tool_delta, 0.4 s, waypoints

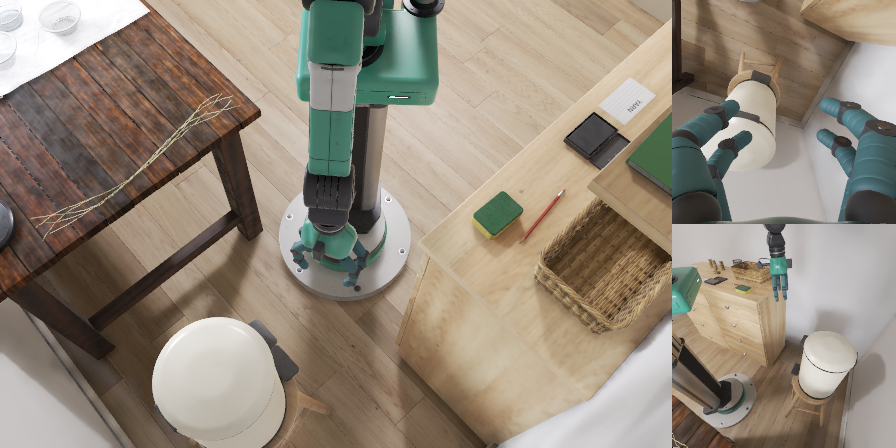R -12 1071 440, -1 99 -11, 91 -4 -41, 79, tips 18 -51 146, 18 43 147, -18 43 147, -18 -43 147. Camera 2080, 0 90 44, 100 0 0

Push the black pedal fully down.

R513470561497491535468t500515500i500481500m500481500r500519500
